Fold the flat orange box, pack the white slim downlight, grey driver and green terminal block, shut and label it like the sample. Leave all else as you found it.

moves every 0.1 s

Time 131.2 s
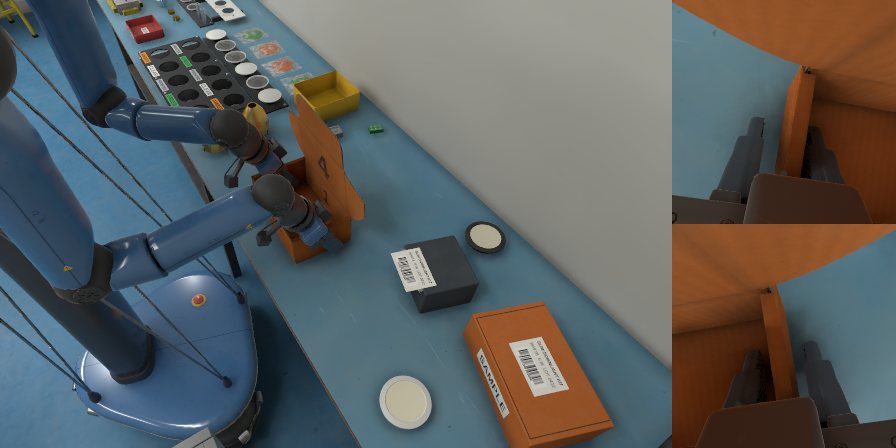C550 R499688396544587524549500413034e402644347 L473688442543587525549500413033e374644457

R498474499 L499471500
R497449499 L498442499
R498439499 L494433496500500499500
R499444499 L487436492500500499500
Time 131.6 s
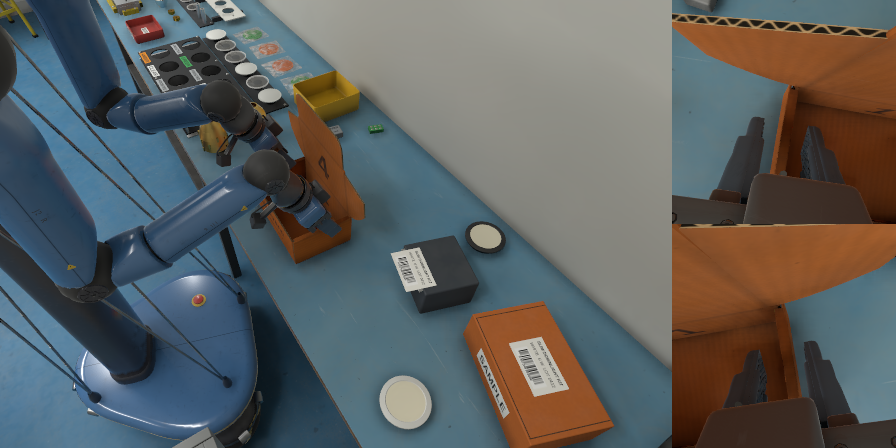C550 R498671396544587524549500413034e404644348 L472668442544586524549500413033e376644456

R500465500 L472446484499501497500
R500488500 L461459478499502495500
L472478485
L490493495
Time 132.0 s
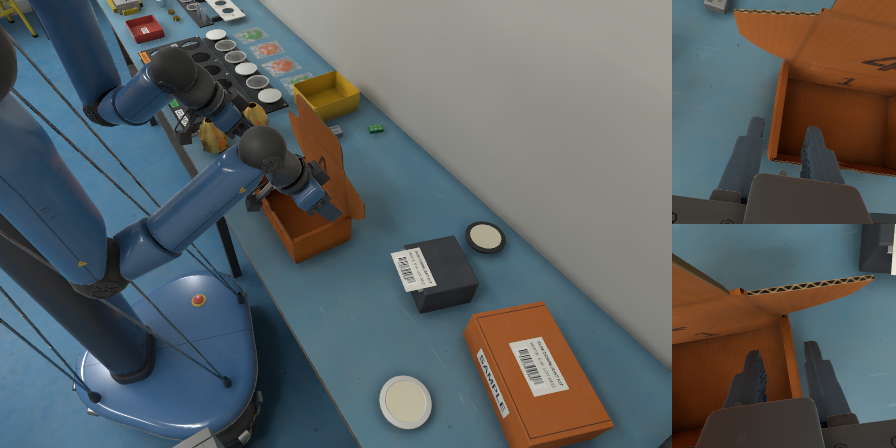C550 R498662396544587524549500413034e407644350 L460650435549584522547496412033e374644458

L499500500
hold
hold
hold
